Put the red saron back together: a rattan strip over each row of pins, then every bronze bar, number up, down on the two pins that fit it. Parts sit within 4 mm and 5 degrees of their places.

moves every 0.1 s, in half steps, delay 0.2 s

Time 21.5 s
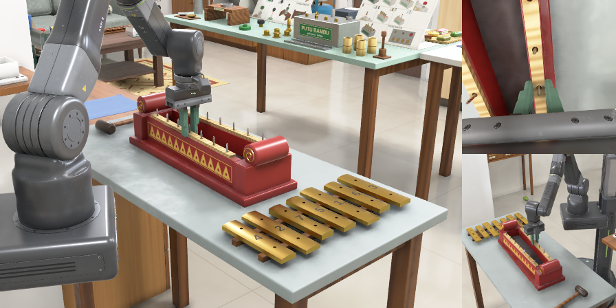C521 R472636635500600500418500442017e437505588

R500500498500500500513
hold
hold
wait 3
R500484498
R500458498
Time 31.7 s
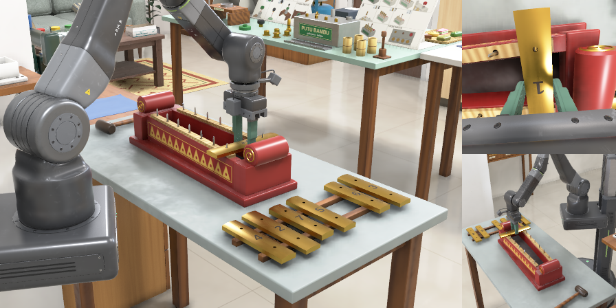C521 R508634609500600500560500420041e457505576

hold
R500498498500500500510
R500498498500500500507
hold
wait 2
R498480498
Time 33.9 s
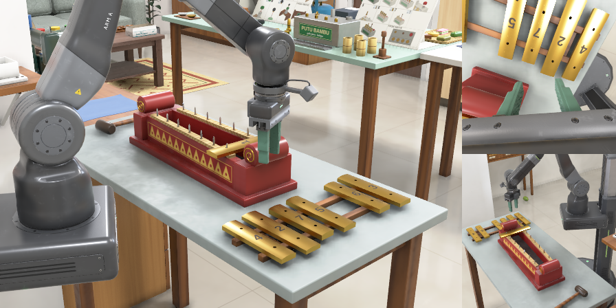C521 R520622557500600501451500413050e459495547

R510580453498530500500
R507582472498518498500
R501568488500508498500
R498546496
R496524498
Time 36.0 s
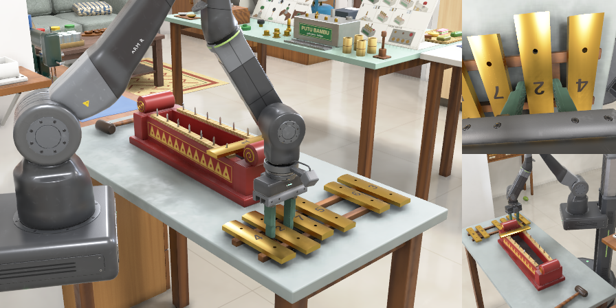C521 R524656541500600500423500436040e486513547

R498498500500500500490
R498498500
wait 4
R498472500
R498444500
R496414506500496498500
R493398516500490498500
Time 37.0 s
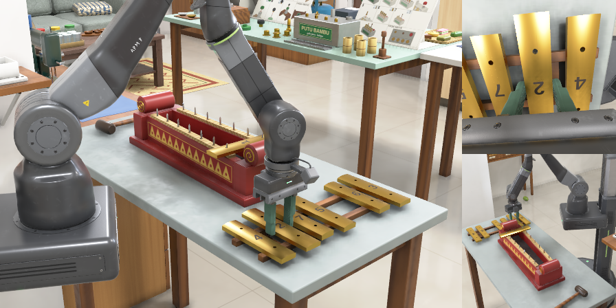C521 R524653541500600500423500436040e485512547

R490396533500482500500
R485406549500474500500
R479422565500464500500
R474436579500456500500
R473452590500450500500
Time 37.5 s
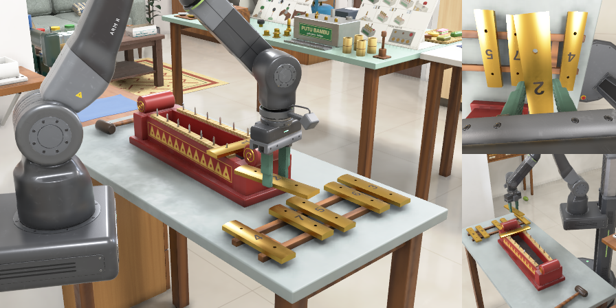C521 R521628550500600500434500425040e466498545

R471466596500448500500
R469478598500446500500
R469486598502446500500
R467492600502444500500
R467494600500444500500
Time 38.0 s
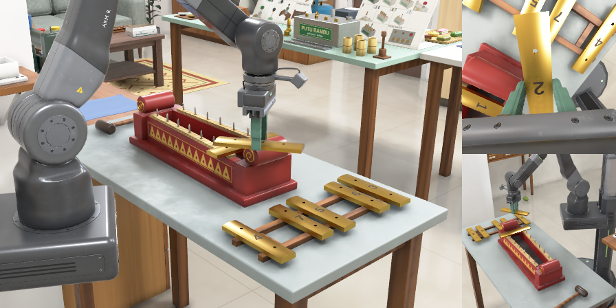C521 R514619575500600499477499403040e454493552

R467496600500444500500
R469496600502444500500
R469496600502446500500
R469498598500446500500
R471510590500450500500
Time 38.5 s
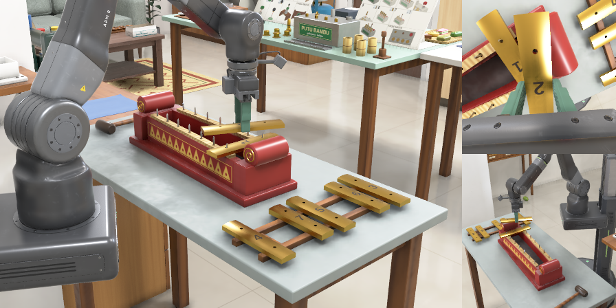C521 R505618602500600500529500404040e449496563

R476522575502458500500
R484528545502476500500
R493528516502490500500
R498516500
R500502498
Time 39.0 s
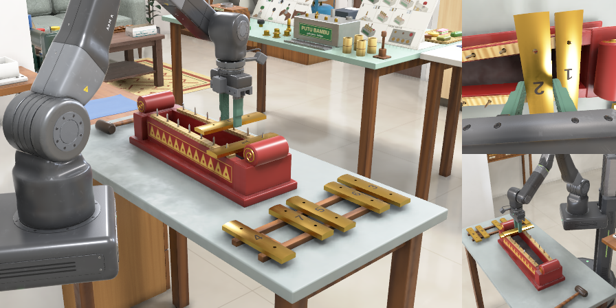C521 R499624621500600500560500420040e448501576

hold
hold
R498502498
R498508498
R498512498
R498510498
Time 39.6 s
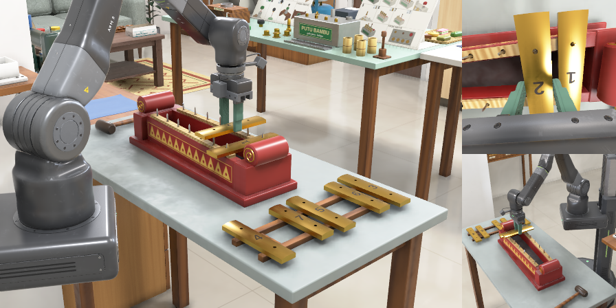C521 R499627621500600500561500420040e450502577

R498512498
R498514498
R498514496
R498512496
R498506498
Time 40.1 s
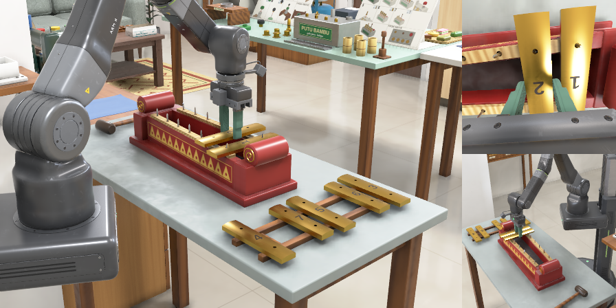C521 R499632621500600500561500420040e451505580

hold
hold
R500494498
hold
hold
hold
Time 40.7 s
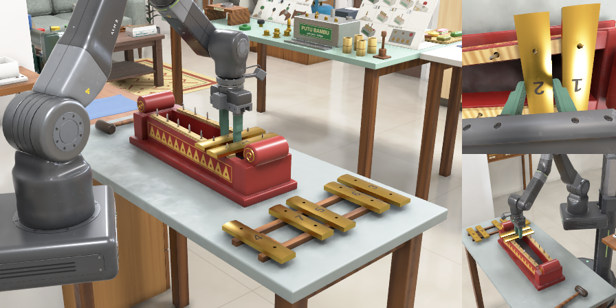C521 R499634621500600500561500420040e452506581

R498498498500500500510
R498498498500500500507
hold
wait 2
R498480496
R500456496500502500500
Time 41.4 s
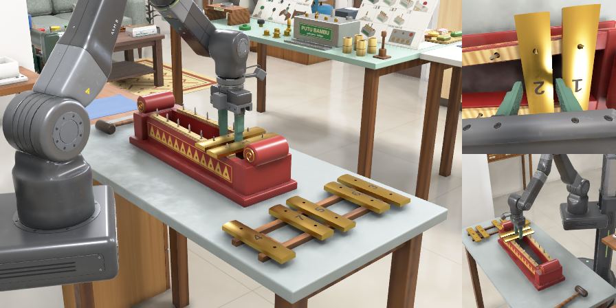C521 R499634621500600500561500420049e452506581

R522438491500512500500
R549432479500526500500
R577450470500540500500
R594478465500550500500
R602496463500554500500
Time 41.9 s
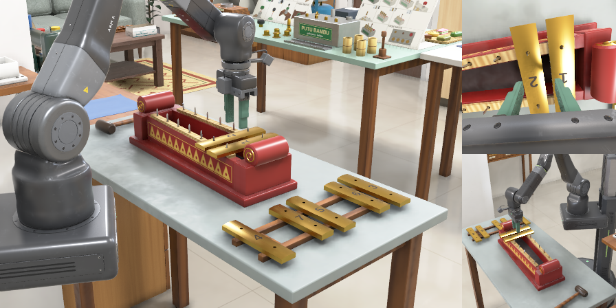C521 R504622619500600500553500415047e451502575

R602500463500554500500
R600498461500552498500
R600498461500552498500
R600498461500554500500
R602498463500554500500
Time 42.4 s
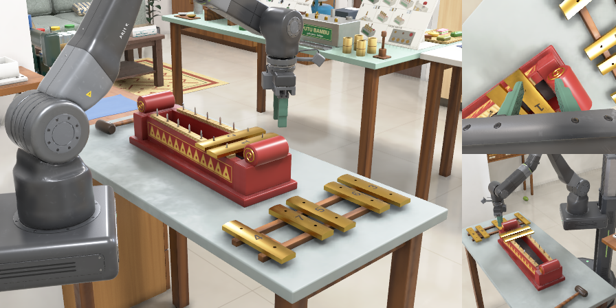C521 R532619609500600500506500400047e465507572

R602502463500552498500
R600506463500552498500
R596518463500552498500
R594532463500550498503
R584550468500544500500
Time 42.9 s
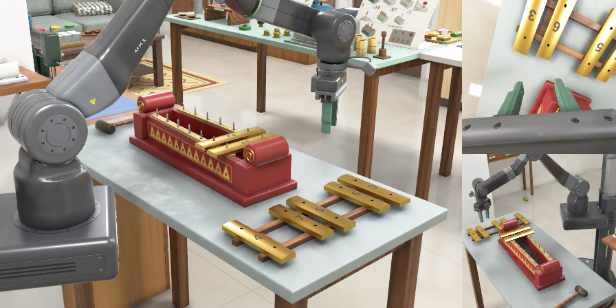C521 R560620599500600500457500410047e482519570

R573568472500538500500
R551582481500528498500
R531586486500516498500
R514574493502508498500
R504554498
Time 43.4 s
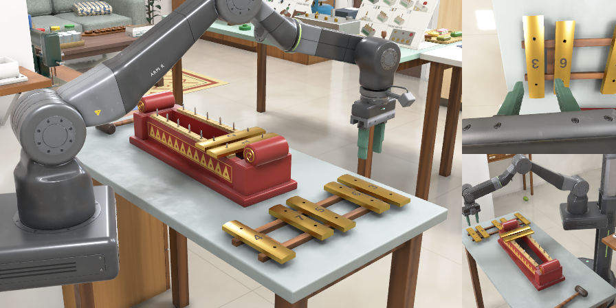C521 R581636592499600500426499433047e499540569

R500528500
hold
R498500498
hold
hold
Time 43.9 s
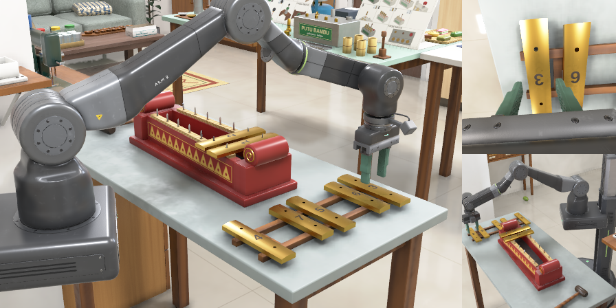C521 R583649591500600500423500436050e503548570

hold
R500514498
R500530498
R498534498
R498526498
R498514498
hold
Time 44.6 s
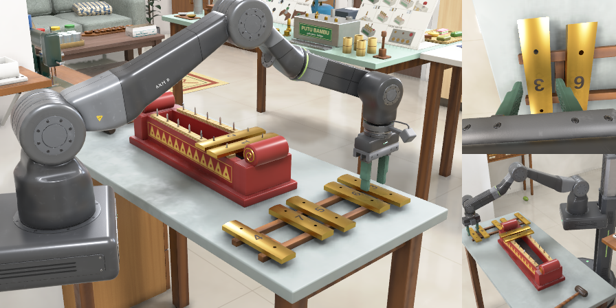C521 R583654591500600500423500436050e504551570

hold
R498498500500502500460
R498498500500502500460
R500498498500500500460
R500498498500500500460
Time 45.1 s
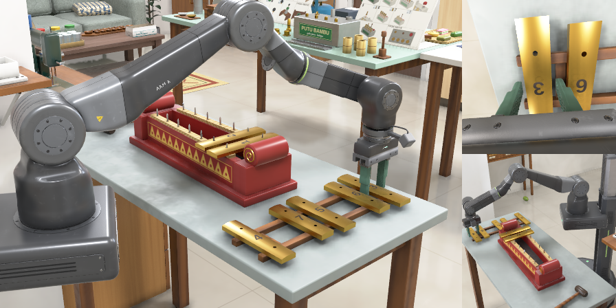C521 R583656591500600500423500436050e505552570

R500498498500500500490
R498498498500500500490
R498498498500500500490
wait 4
R498470498
R496438498500498500500
R492404502500496498500
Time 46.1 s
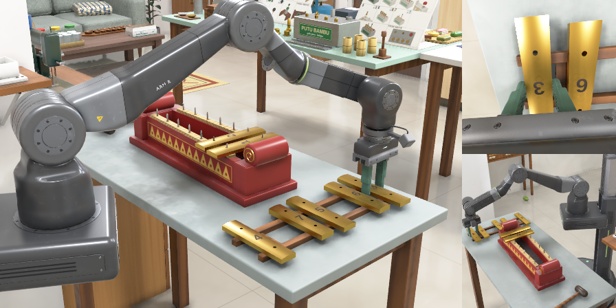C521 R583656591499600500423500436039e505552570

R478390507500492498500
R463390516500482500500
R447402523500474500500
R429422530500468500500
R416436534500462500500
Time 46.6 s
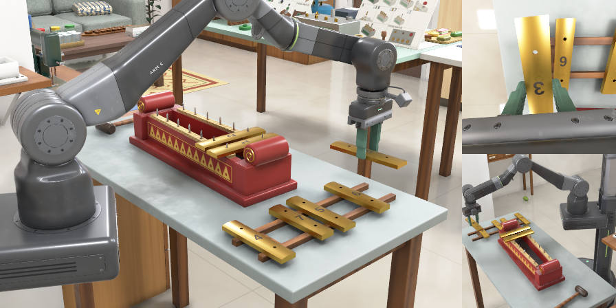C521 R577631594500600500430500429039e497537569

R408454539500458500500
R402468541500454500500
R400480541500454502500
R400486541500454502500
R400492543500454500500
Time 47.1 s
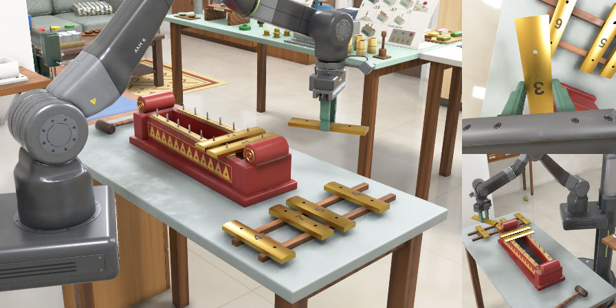C521 R554619604501600500462500407039e480518571

R398494543500452500500
R398494541500452500500
R398494541500454500500
R400494541500454502500
R400494541500454502500
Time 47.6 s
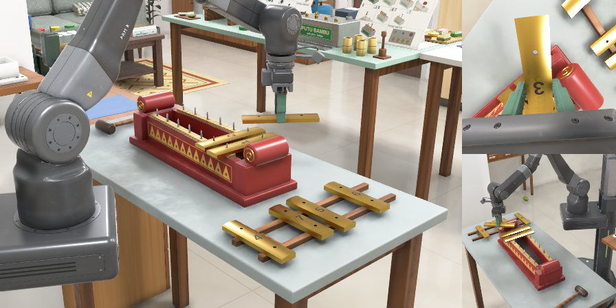C521 R526619616501600500507500400039e464508574

R400494541500454500500
R400496541500454500500
R408506537500458500500
R421518530500464500500
R451528519500478502500
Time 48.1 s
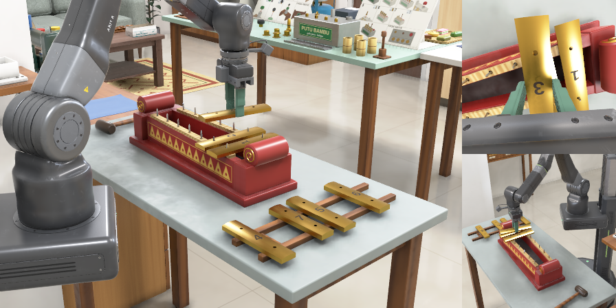C521 R499619628500600500549499413039e449502577

R480530507500490502500
R496518498
hold
hold
hold
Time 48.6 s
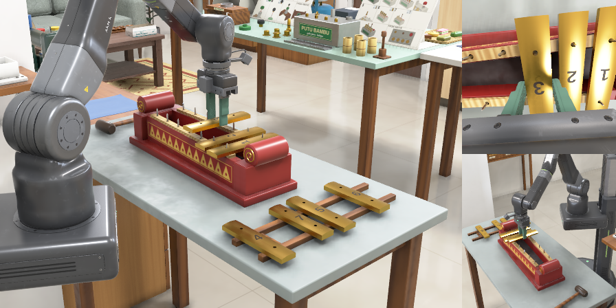C521 R491626632500600499561500421039e445504582

hold
hold
hold
R500494496
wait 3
R498502500
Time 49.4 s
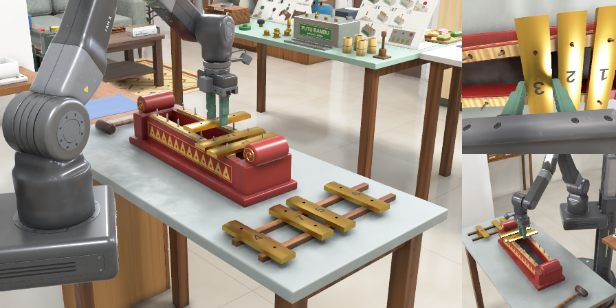C521 R491626631500600499561500421039e445504582

R498508500
R498510498
R498510498502502500500
R498512498
R498514498
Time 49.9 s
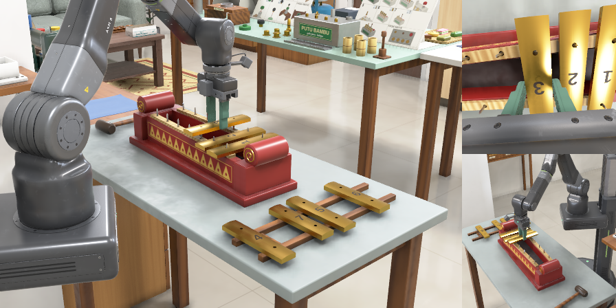C521 R491629632500600500561500420039e446505583

R498514498
R498512498
hold
hold
R500494498
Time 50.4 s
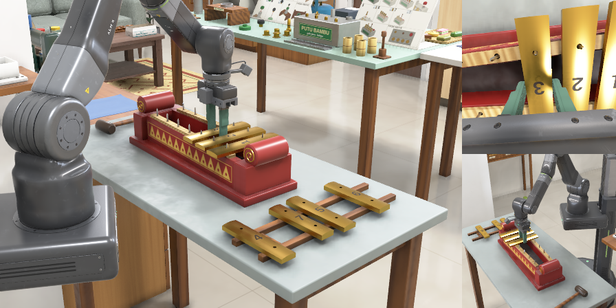C521 R491634632500600500560500420039e447507586

hold
hold
R498494498
R498498498500500500510
R498498498500500500507
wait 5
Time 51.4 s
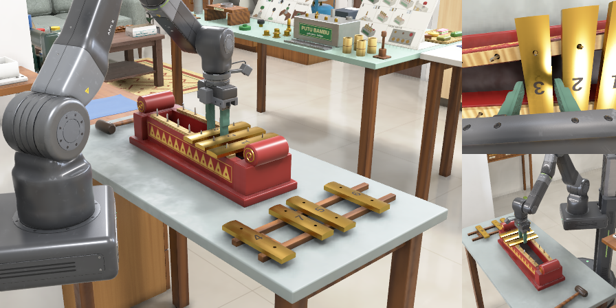C521 R491633632500600500560500420046e447507586

R500478496
R500452494
R504434470500512500500
R511432439500526500500
R515454413500536500500
R519482399500542500500
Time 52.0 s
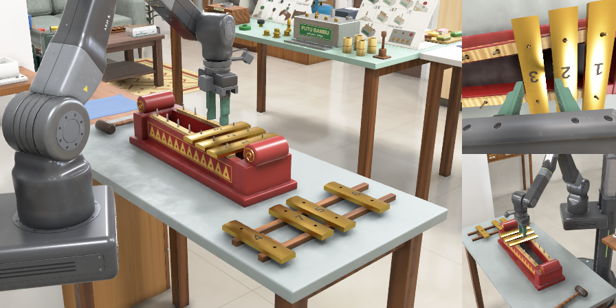C521 R492623628500600500555500416046e445502580

R522496393500546500500
R522498391498548500500
R520498389498548500500
R520498391500546500500
R522498391500546498500
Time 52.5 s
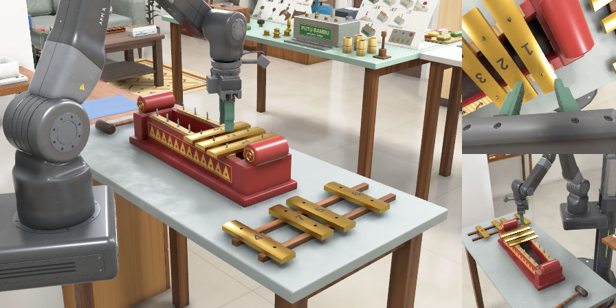C521 R497619600500600500516500401046e445494564

R522500391498548498500
R522500391498548500500
R522500391500546500500
R522502391500546500500
R520506391498546500503
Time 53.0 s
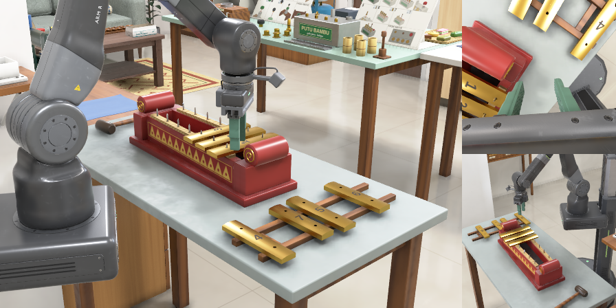C521 R503619570500600500472500404046e447491551

R520520393498546500500
R521534399498544498500
R519554411498540498500
R516572423498534500500
R513584445498524500500
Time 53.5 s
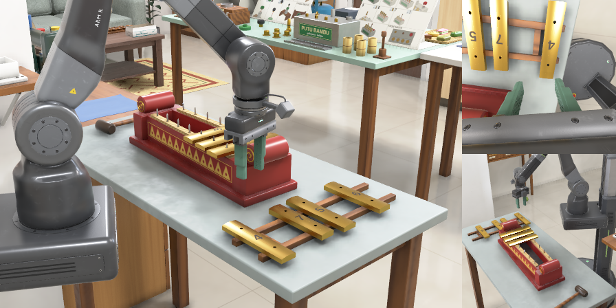C521 R509625542500600501434501425049e453491541

R508588466500514500500
R503576484500506498500
R500554494
R498528498
hold
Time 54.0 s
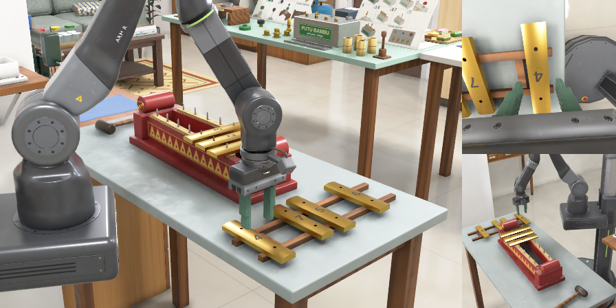C521 R512646531500600500423500436049e474502539

hold
hold
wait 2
R498500502
hold
hold
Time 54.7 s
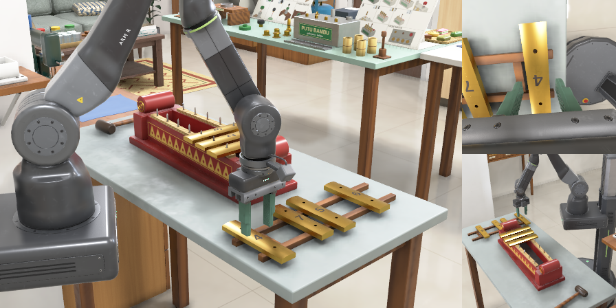C521 R512648531500600500423500436049e477504540

R498498500
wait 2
R500516500
R500532500
R500534500
R500526500
R498514500
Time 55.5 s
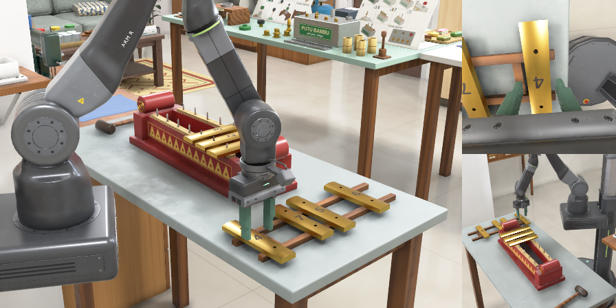C521 R512652531500600500423500436049e480507541

R498504500500500500500
hold
R498500498500500500460
R498500498500500500460
R498498500500500500460
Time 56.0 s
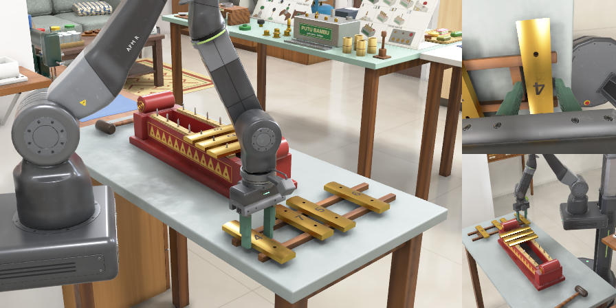C521 R512656532500600500423500436049e484510542

hold
R498498500500500500461
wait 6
R498470500
R498438502
R497408510500496498500
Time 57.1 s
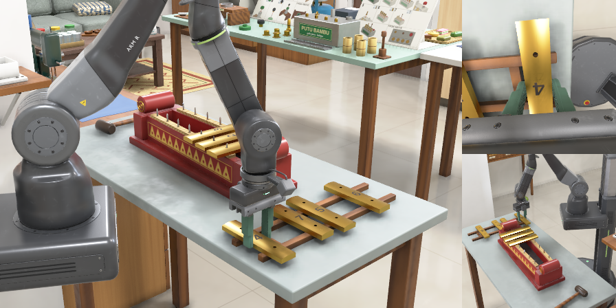C521 R512656531500600500423500436038e484510542

R493392520500492500500
R488392539500484500500
R483404557500478500500
R480424577500470500500
R477440591500464500500
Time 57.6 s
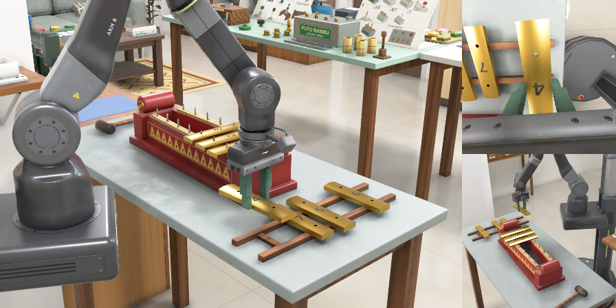C521 R511633536500600500427500431038e463495540

R475458599500460500500
R471472604502460500500
R472484608502458500500
R470490608500458500500
R472494608500458500500
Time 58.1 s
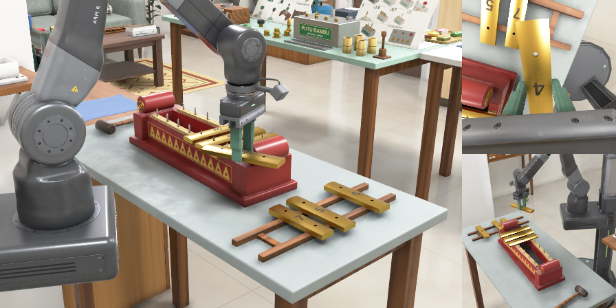C521 R504620560500600500454500411038e447490545

R472496608502456500500
R472496608502456500500
R470496608502458500500
R470496610502458500500
R472496610500458500500
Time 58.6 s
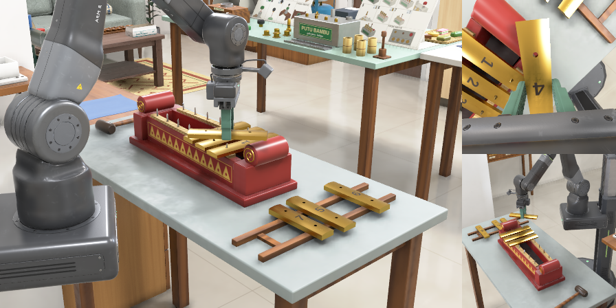C521 R497619589500600500492500400038e443491557

R472496608500458500500
R470496608502456500500
R470496608502456500500
R471498606502458500500
R473508598502462500500
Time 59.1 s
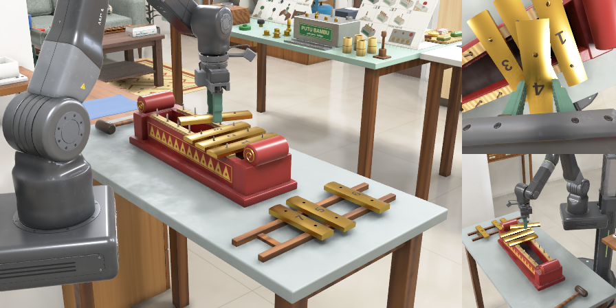C521 R489619619500600499532499405038e441496571

R476518583500468500500
R485528553500480500500
R495532522502490500500
R498520502
hold
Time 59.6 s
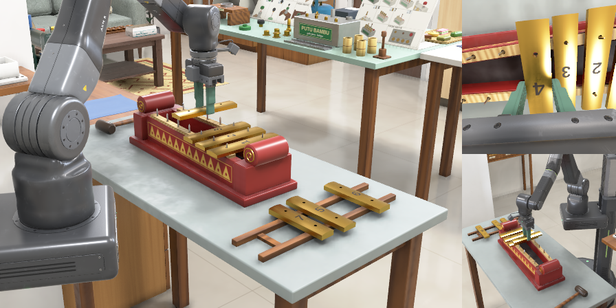C521 R482623642500600499559499420038e440504586

hold
hold
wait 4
R500494496
hold
hold
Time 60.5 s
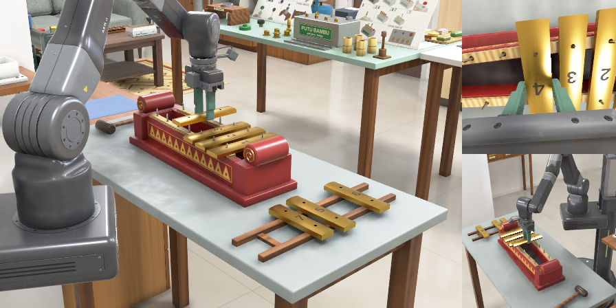C521 R482626643500600500561500420038e441506587

hold
R498500498
R496508500
R496510500
R498510498
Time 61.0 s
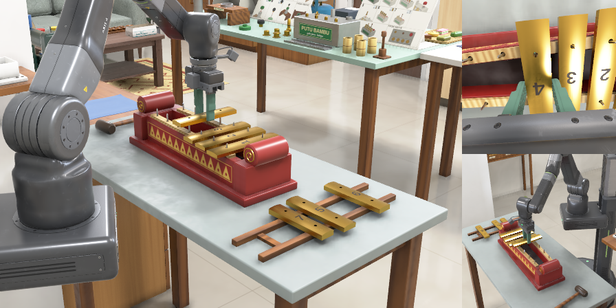C521 R482627643500600500561500420038e441506588

R500512496
R500514498
R498514498
R498512498
hold
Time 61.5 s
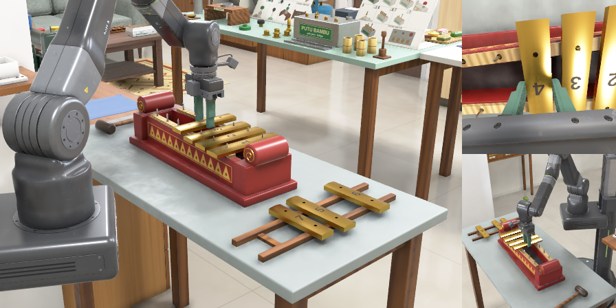C521 R482632643500600500561500420038e442508590

R500498498
hold
hold
R500494498
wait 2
R498494498
R498498498500500500510
R498498498500500500507
hold
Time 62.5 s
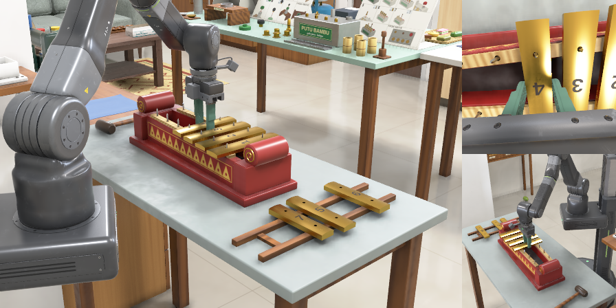C521 R482634643500600500561500420038e442509591

hold
R498490498
R500468496
R505446488500504500500
R521432471500514500500
